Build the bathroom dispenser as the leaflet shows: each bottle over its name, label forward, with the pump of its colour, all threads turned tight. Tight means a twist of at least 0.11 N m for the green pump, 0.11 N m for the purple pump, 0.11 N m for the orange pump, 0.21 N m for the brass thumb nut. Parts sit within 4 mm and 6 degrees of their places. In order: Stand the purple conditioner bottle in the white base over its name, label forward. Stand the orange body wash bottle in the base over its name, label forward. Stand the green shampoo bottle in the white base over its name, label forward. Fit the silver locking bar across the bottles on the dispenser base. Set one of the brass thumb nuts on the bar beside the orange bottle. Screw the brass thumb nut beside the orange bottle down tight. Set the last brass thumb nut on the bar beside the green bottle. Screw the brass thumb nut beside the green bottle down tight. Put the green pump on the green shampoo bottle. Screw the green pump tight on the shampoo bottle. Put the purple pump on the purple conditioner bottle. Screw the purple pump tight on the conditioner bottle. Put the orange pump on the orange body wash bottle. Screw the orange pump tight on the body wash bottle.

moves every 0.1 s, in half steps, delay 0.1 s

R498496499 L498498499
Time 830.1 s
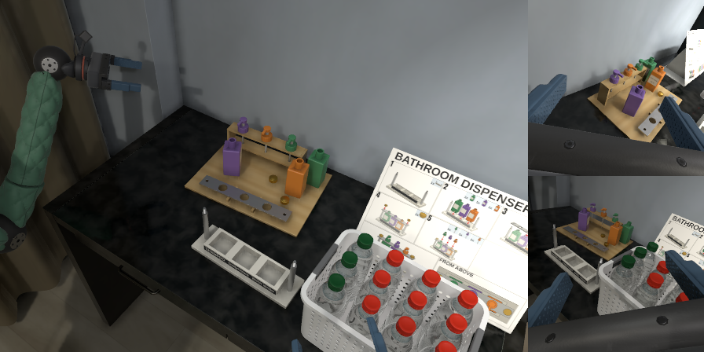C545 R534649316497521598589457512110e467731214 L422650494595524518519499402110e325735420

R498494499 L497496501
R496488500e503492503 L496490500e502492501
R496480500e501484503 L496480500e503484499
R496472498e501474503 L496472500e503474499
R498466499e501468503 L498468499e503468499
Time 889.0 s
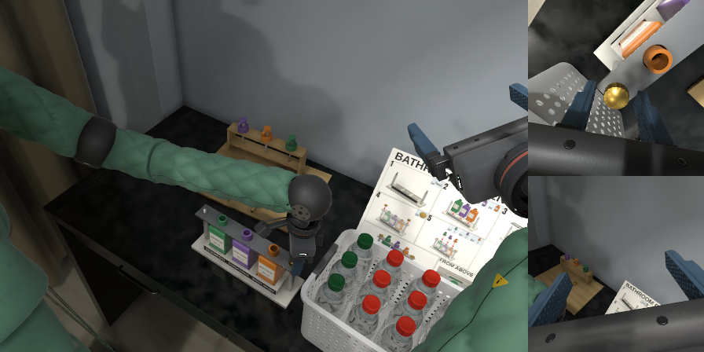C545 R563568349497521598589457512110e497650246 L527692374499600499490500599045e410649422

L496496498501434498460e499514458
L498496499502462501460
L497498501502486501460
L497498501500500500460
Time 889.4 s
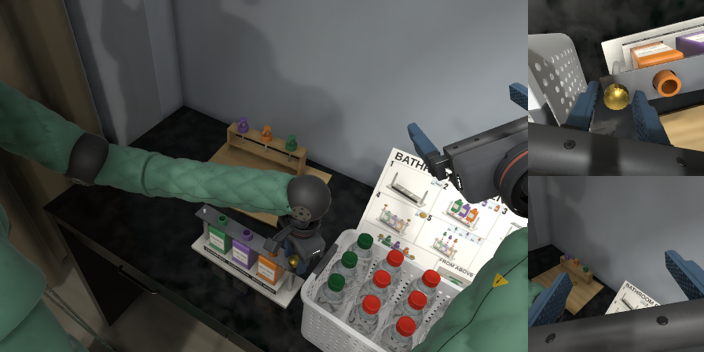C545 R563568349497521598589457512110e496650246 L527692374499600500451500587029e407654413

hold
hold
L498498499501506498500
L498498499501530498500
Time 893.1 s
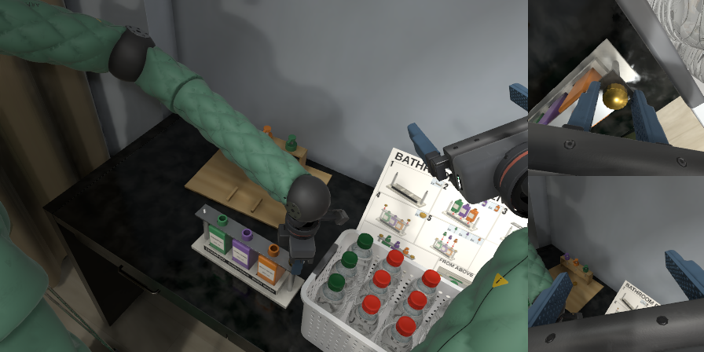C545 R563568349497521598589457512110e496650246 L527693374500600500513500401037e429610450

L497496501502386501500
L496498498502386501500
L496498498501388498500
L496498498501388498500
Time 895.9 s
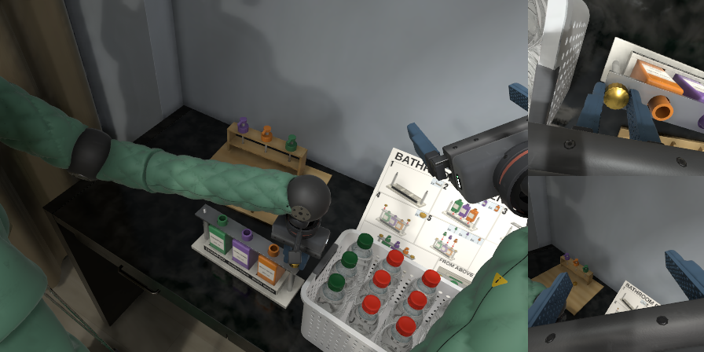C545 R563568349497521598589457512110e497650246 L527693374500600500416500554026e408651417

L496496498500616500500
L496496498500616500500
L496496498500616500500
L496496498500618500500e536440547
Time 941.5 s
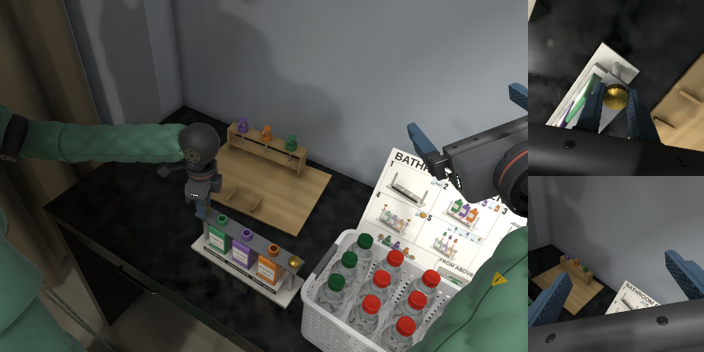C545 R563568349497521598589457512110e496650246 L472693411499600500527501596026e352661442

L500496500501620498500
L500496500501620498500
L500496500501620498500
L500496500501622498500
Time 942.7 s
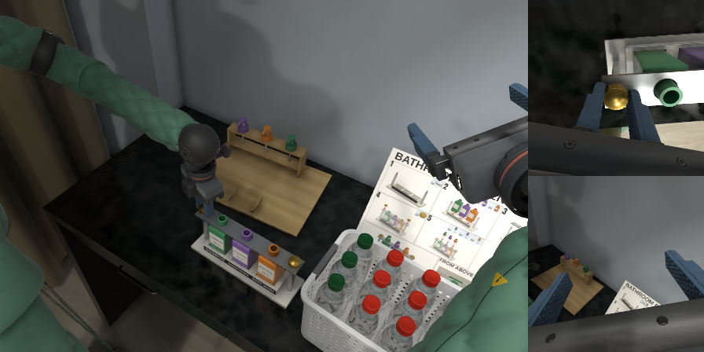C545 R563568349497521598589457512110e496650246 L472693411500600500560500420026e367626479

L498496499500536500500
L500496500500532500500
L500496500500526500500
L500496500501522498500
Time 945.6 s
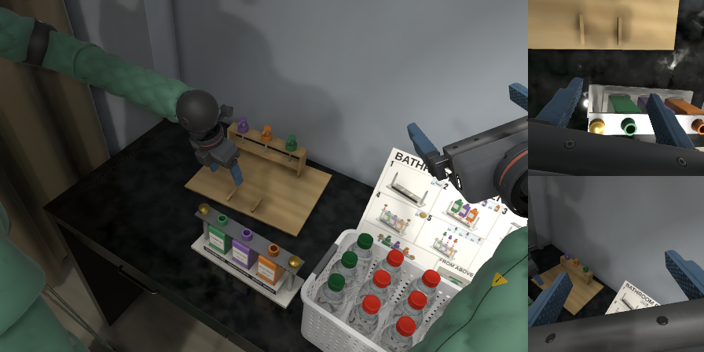C545 R563568349497521598589457512110e496650246 L487676427528595512580484442075e361624482

L550486559473406462500e480572441
L550488559468408464500
L549490561464408467500
L547494558459408473500
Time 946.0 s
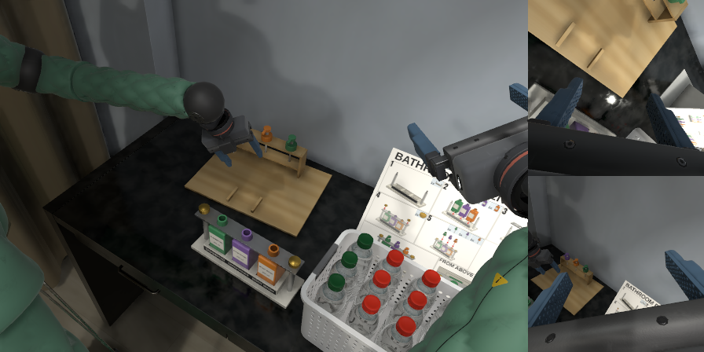C545 R563568349497521598589457512110e496650246 L498673440542589518589456509075e356638471

L547496558455408478500
L545498557455410482500
L544498559453408488500
L541502555454408495500
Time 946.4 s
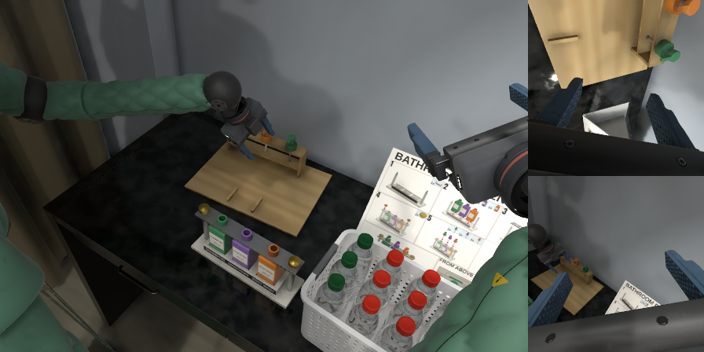C545 R563568349497521598589457512110e496650246 L508672452543588519553458574075e361649457

L540504553453408501500
L540506553456406507500
L536506551459406513500
L536508551464404517500
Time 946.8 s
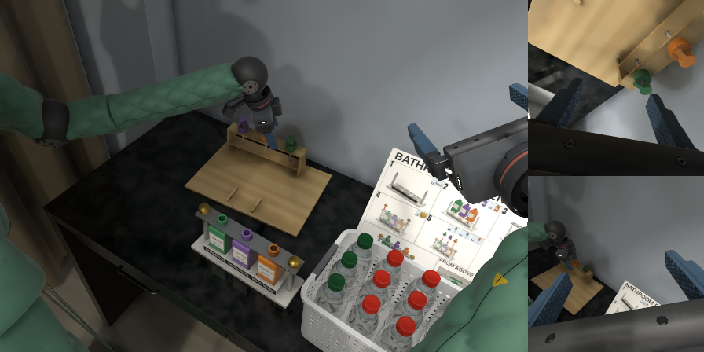C545 R563568349497521598589457512110e496650246 L517674464532594514492488599075e378654442

L535510549469406521500
L535518549473410525500
L538524552480420526500
L534528546487440520500
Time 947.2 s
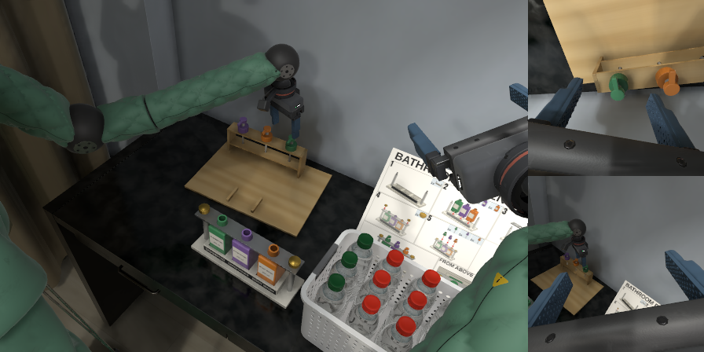C545 R563568349497521598589457512110e496650246 L525677475510599505431504572075e401648433

L521528527495468511500
L508522512498486504500
L500510504
L497498501
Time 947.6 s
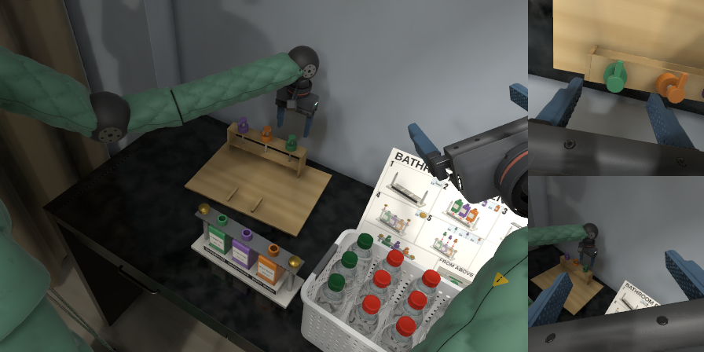C545 R563568349497521598589457512110e496650246 L531684482499600499413500549075e414639433

hold
hold
L500516500502500501477
L498536499
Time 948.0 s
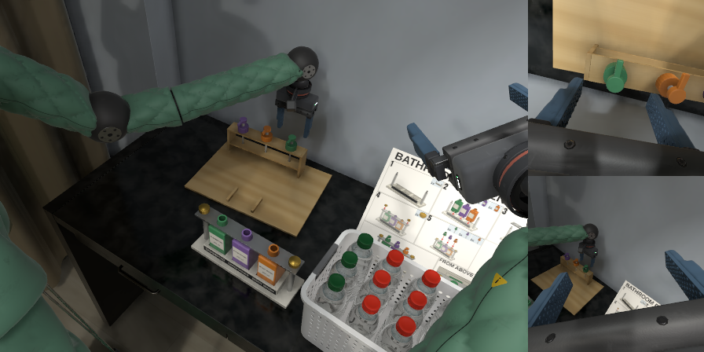C545 R563568349497521598589457512110e496650246 L531684482500600499413500549075e414639433

L498554499
L496558498
L496548498
L498532499501500498500
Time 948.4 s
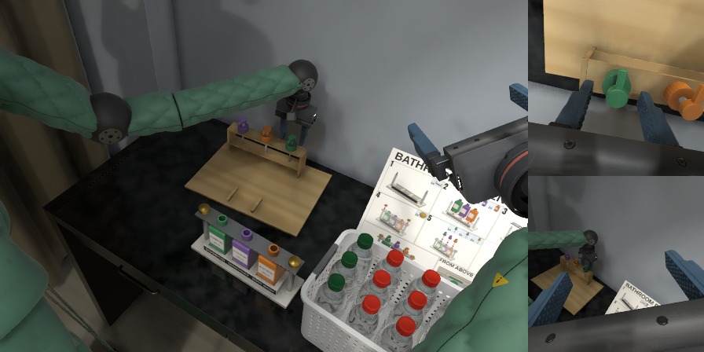C545 R563568349497521598589457512110e496650246 L531694482499600500413499549052e415640432

L498516499
hold
hold
hold
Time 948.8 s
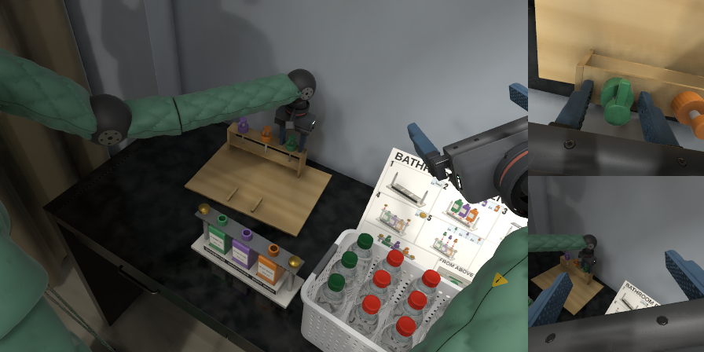C545 R563568349497521598589457512110e496650246 L531699482499600500413499549052e415640431

L496496500500500500460
L496496500500500500460
L496496498500500500460
L498496499500500500460
L498496499500500500490
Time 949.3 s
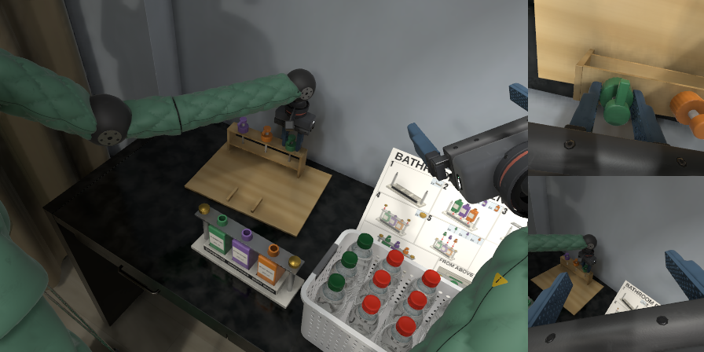C545 R563568349497521598589457512110e496650246 L531699482499600500413499549034e414640431

L498496499499500497490
L496488498499500497490
L496472500500500500500
L497448501
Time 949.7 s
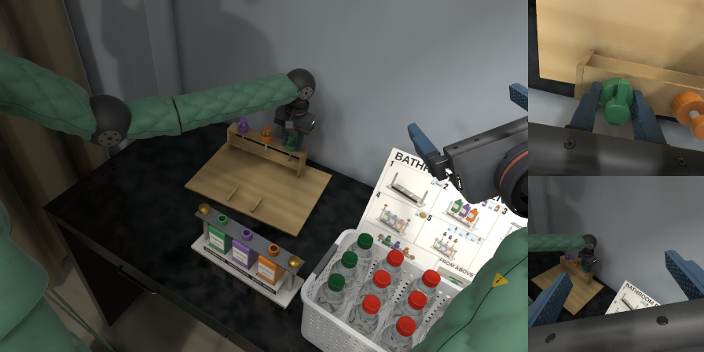C545 R563568349497521598589457512110e496650246 L531699482500600500413500549034e414640431

L498422499
L496402498
L496396498
L491400490e511482514
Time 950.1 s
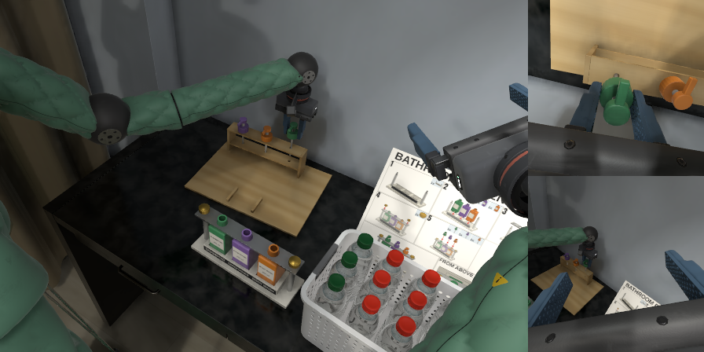C545 R563568349497521598589457512110e496650246 L531685482500600500413500549034e414640432

L481416470
L461430441500502500500
L445442412499504502500
L437456400499504502500
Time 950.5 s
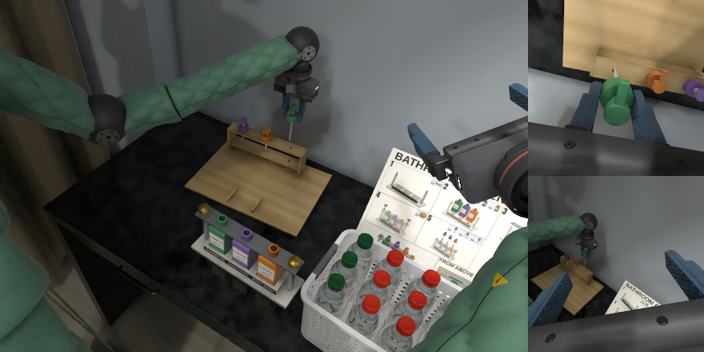C545 R563568349497521598589457512110e496650246 L527667476500600501413500549034e412642432

L443468407e462534487
L449478418499502502500e444508552
L447484413497504501500e431490592
L434488398e426486594
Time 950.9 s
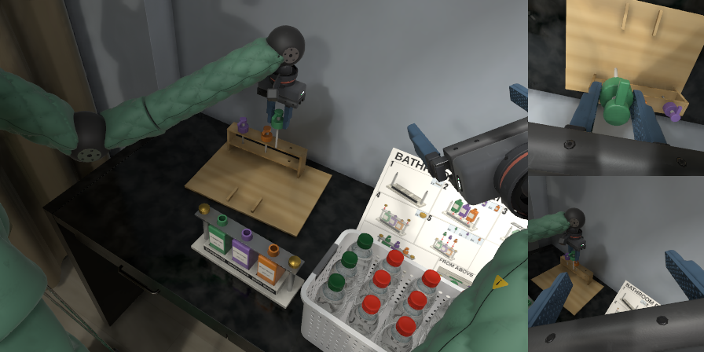C545 R563568348497521598589457512110e496650246 L516659457500600502414499551034e401650431

L426492382496504500500e433490571
L424496376497504501500e445488559
L425502373497504501500e457476562
L424510370497504501500e465464570
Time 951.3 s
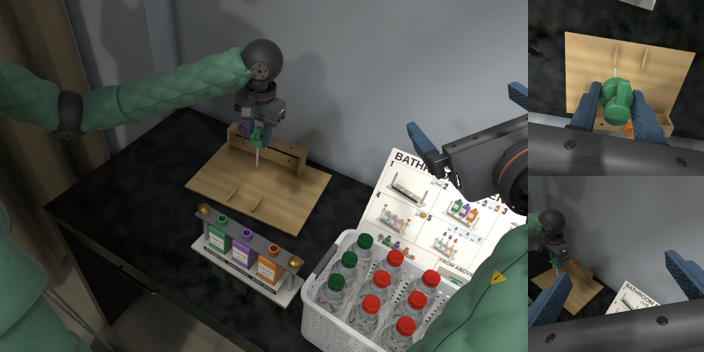C545 R563568349497521598589457512110e496650246 L502658434500600501416499554034e385648447

L429516383e477456566
L437528400497504503500e488454561
L451534423e498456549
L468536453e503464538
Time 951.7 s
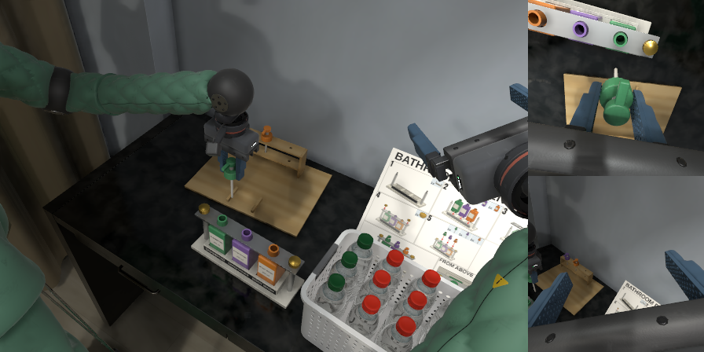C545 R563568349497521598589457512110e496650246 L488661410500600502417499556034e378640461

L483528475e506472527
L493514490e506488511
L497502497498500499500e505496502
hold
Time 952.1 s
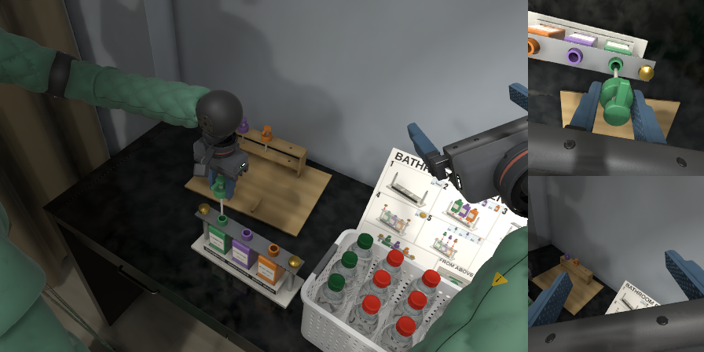C545 R563568349497521598589457512110e496650246 L484667403499600501417499556034e378635467

hold
L496510500
L497526501
L497542501
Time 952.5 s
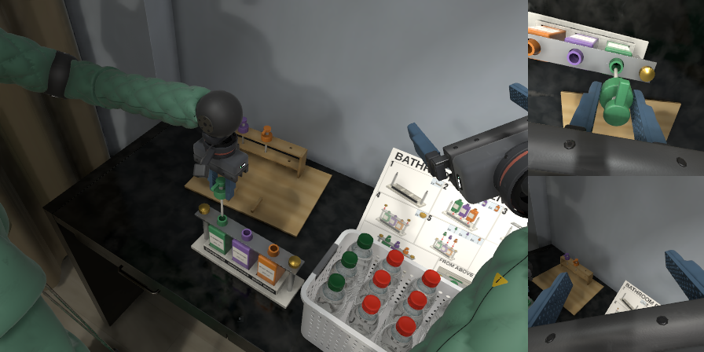C545 R563568349497521598589457512110e496650246 L484668403499600500417499556034e378635467

L498552499
L496562498
L496566500
L496556500e494512489
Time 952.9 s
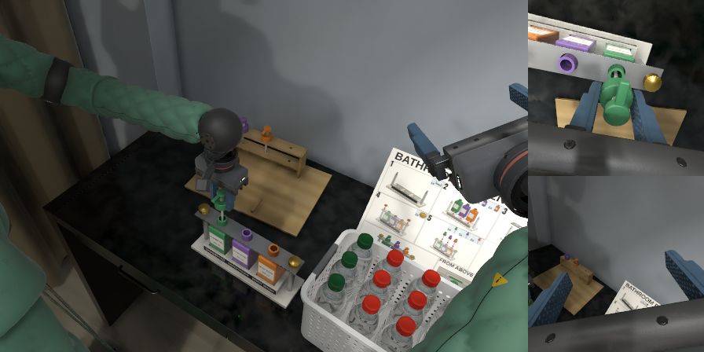C545 R563568349497521598589457512110e496650246 L484679403499600500417499556034e375638465

L497540501e501506494
L498520499
hold
hold
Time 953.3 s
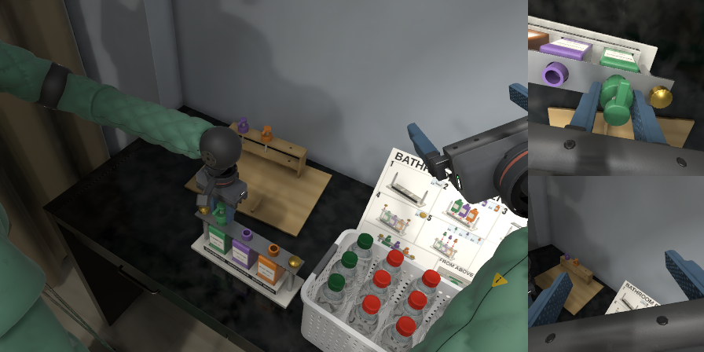C545 R563568349497521598589457512110e496650246 L484689403499600500417499556034e374640463

hold
L497498501
L497502501
L498506499
L496510498501498498500
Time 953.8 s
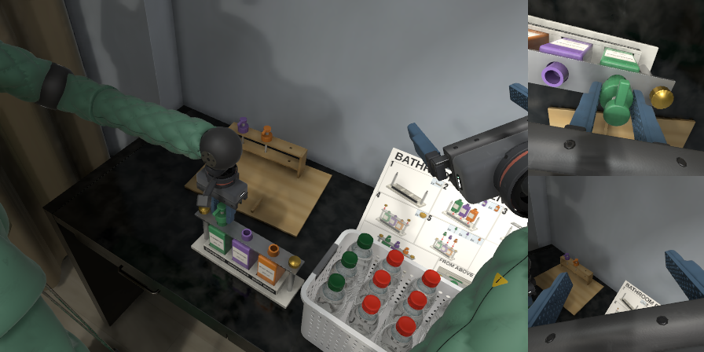C545 R563568349497521598589457512110e496650246 L484689403499600500417499556034e373640463

L496510498
L497508501
L497504501
L498500499
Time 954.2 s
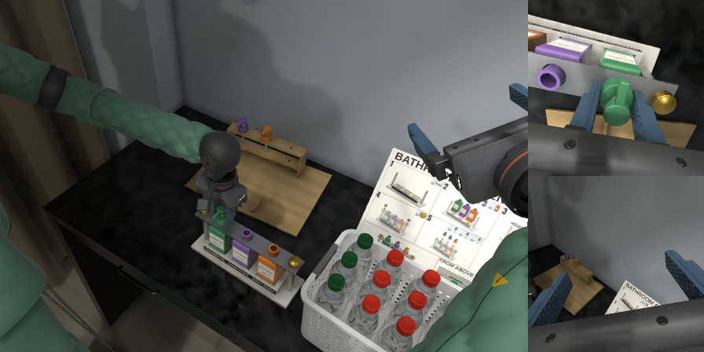C545 R563568349497521598589457512110e496650246 L484692403500600501417500556034e373641463

hold
hold
L496500498500532500500
L496500498500568500500
L498500499500594500500e532444541
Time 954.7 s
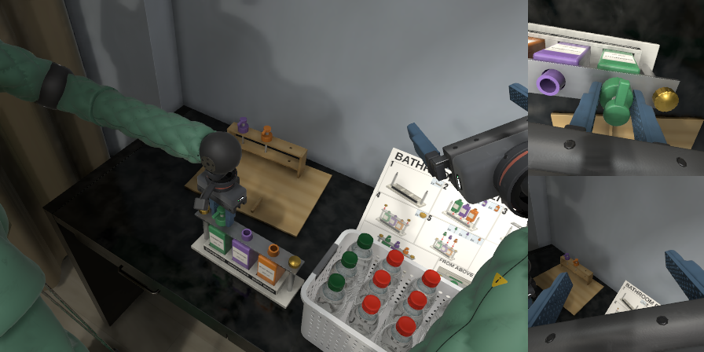C545 R563568349497521598589457512110e496650246 L484692403500600501426499567034e374640464

L496500498499608502500
L496500498499614502500
L495500498499618502500e541436540
L496500500499618502500
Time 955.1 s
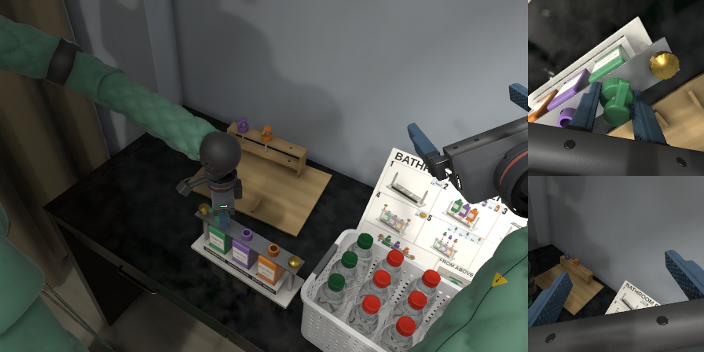C545 R563568349497521598589457512110e496650246 L484692403500600501496499600034e379628473

L496500500499616502500
L496500500499616502500e541436525
L496500500500616500500
L495500502500614500500
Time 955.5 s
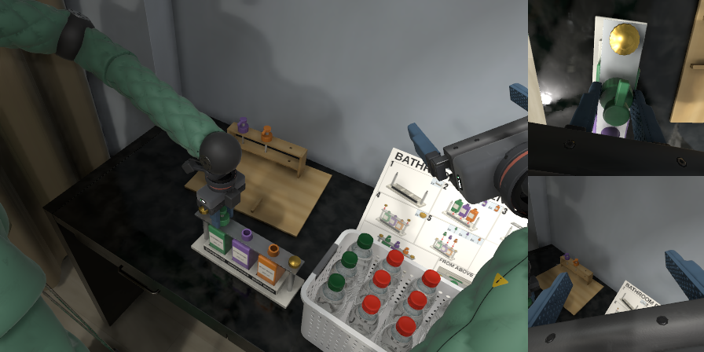C545 R563568349497521598589457512110e496650246 L484692403500600500572500570034e387615480

L495500502502618501500
L497500503502616501500e545438511
L497500503502616501500
L497500503499616502500
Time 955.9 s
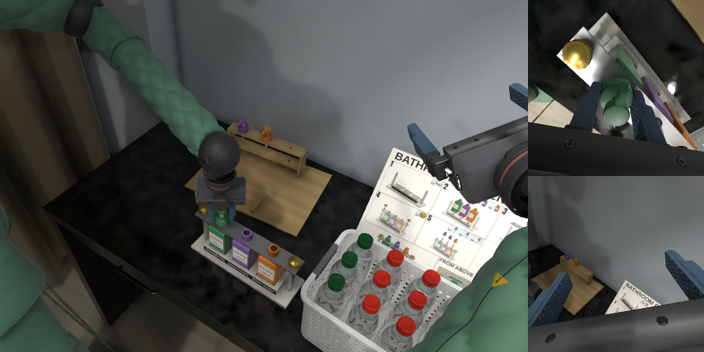C545 R563568349497521598589457512110e496650246 L484692403500600500600500491035e394602484

L497500501499616502500
L497500501500614500500e544444500
L497500501500618500500
L497500501502616501500
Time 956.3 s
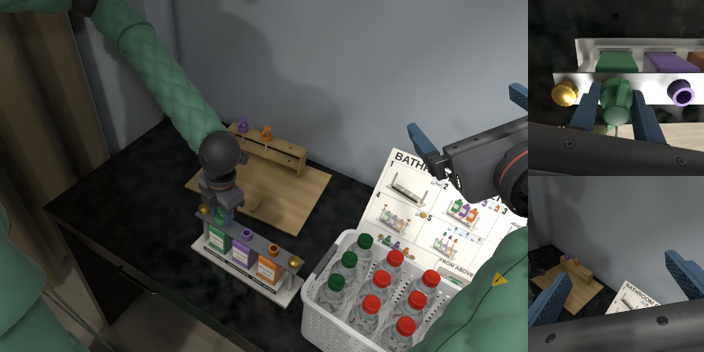C545 R563568349497521598589457512110e496650246 L484692403500600500560500420034e401589486

L499500502502614501500
L499500502502602501500
L500500500502584501500
L498500499502550501500
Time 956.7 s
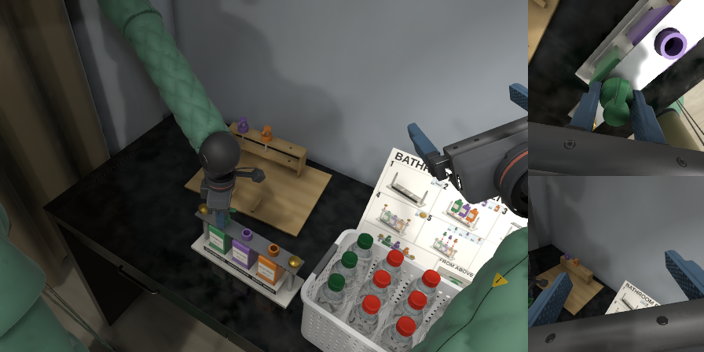C545 R563568349497521598589457512110e496650246 L484692403500600500487500401034e408579486

hold
hold
hold
L497496501500500500500
hold
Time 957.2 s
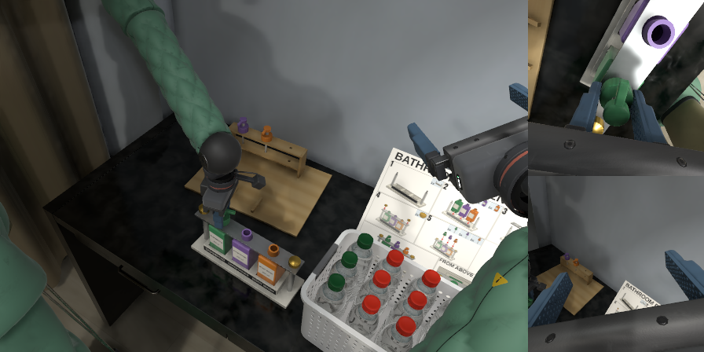C545 R563568349497521598589457512110e496650246 L484692403499600500472500404034e410576485

L498496499
hold
L496498498501500498538
hold
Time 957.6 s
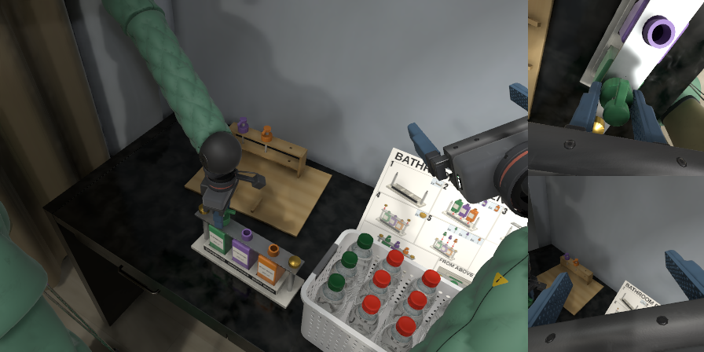C545 R563568349497521598589457512110e496650246 L484692403499600500472500404034e410576485

hold
hold
hold
L498496499
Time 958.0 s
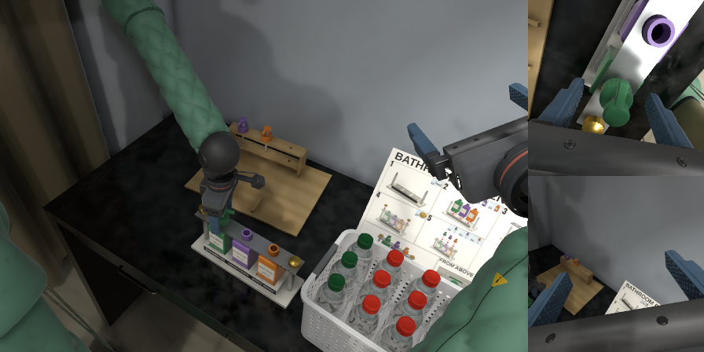C545 R563568349497521598589457512110e496650246 L483692403500600500472500404072e410576485

L498496499500498500500
L498488499500474500500
L498476499500442500500
L498474499500412500500
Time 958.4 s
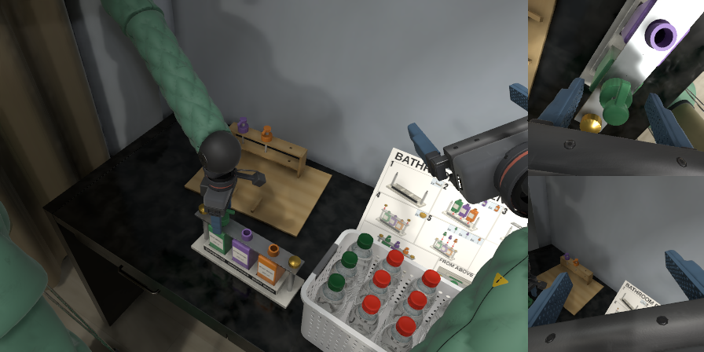C545 R563568349497521598589457512110e496650246 L484691403500600500484500401072e409576486

L497486501503392499500
L497496501503382499500e476554496
L497500501500378500500
L498498499500382500500
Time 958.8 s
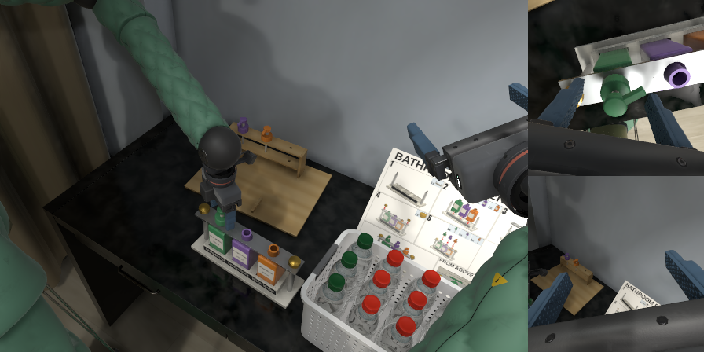C545 R563568349497521598589457512110e496650246 L484688403500600501559501419072e403585487

L496500498501382498500
L498510499501380498500e473562486
L497524501500382500500
L498522499500382500500
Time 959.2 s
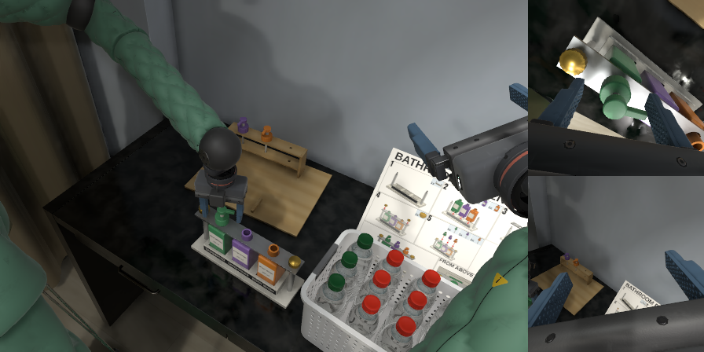C545 R563568349497521598589457512110e496650246 L484690403500600500600500493072e396597485

L496510498501378498500
L498500499501378498500
L498498499500380500500e473562473
L496498498500382500500
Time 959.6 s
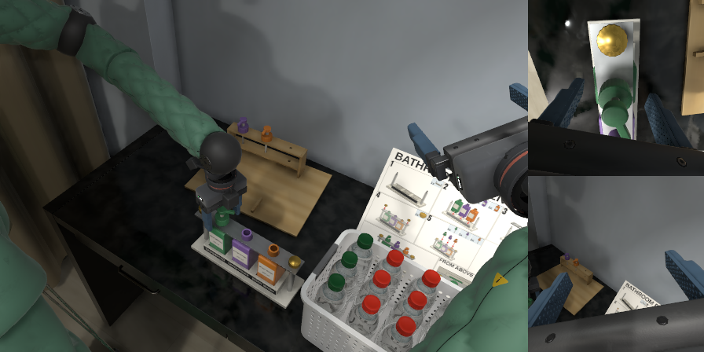C545 R563568349497521598589457512110e496650246 L484693403500600500570500572072e388612481

L498498499500380500500
L498500499500388500500
L498498499503404499460e481548468
L496498498503438499460
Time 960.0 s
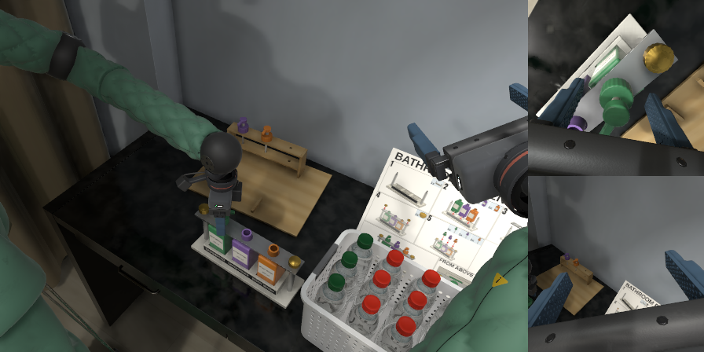C545 R563568349497521598589457512110e496650246 L484693403499600499494501600072e380625475

L498498499500474500460
L497498501
hold
hold
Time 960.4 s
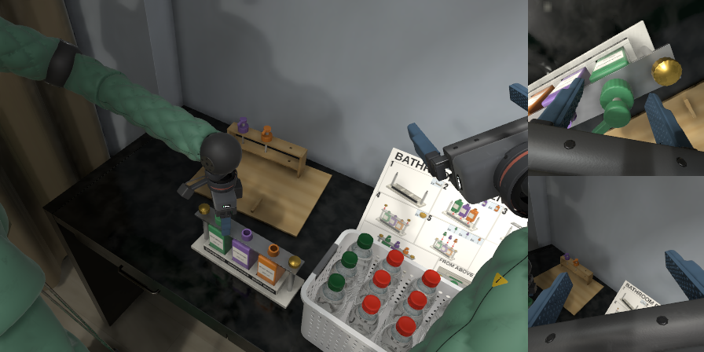C545 R563568349497521598589457512110e496650246 L484693403499600500475500597071e379629472

L498496499501502498460
L498496499501500498461
L498496499500502500500
L498498499500524500500
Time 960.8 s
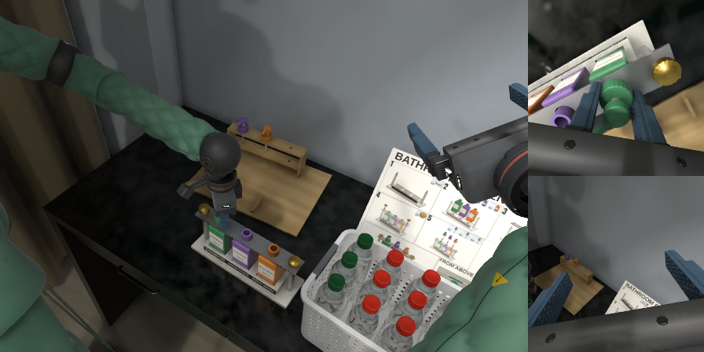C545 R563568349497521598589457512110e496650246 L484693403500600500475500597034e378629472

L498498499500556500500
L496498498500586500500
L498498499500606500500e538440532
L497498501500614500500
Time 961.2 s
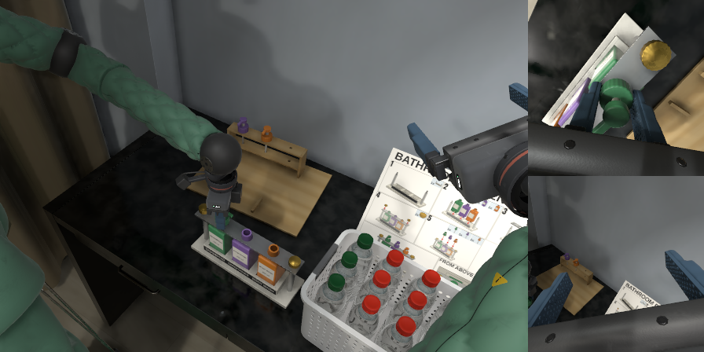C545 R563568349497521598589457512110e496650246 L484693403500600500521500598034e381624475

L497498501500618500500
L497498501500618500500e540438522
L497498501500616500500
L497498501500616500500
